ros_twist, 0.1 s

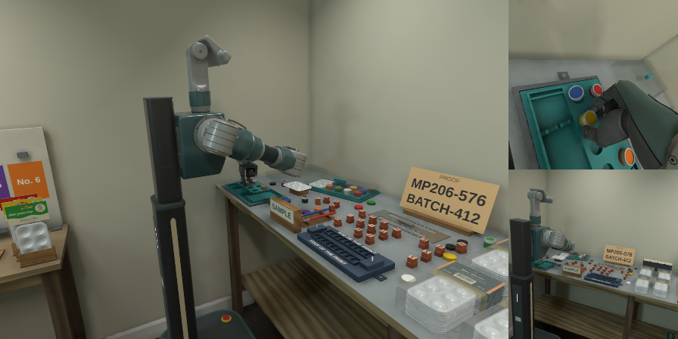R 341 284 32, 0 0 -100, 77 64 0, 12, tips 16 28 124, 15 66 126, 7 44 67, -10 41 60, -22 40 54. Base. Camera -270 -1091 488, 42 87 -25, 90 -44 -4

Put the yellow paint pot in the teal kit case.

twist: {linear: {x: 0.000, y: 0.000, z: 0.000}, angular: {x: 0.00, y: 0.00, z: 0.00}}
gripper: {position: 0.013}
thumb: {thumb_x: 0.000, thumb_y: -0.021, thumb_z: 0.000}
index: {index_x: -0.001, index_y: 0.031, index_z: 0.000}
middle: {middle_x: 0.000, middle_y: 0.000, middle_z: 0.000}
ring: {ring_x: 0.000, ring_y: 0.000, ring_z: 0.000}
little: {little_x: -0.001, little_y: 0.001, little_z: 0.017}
cmd_vel: {linear: {x: 0.000, y: 0.000}, angular: {z: 0.00}}
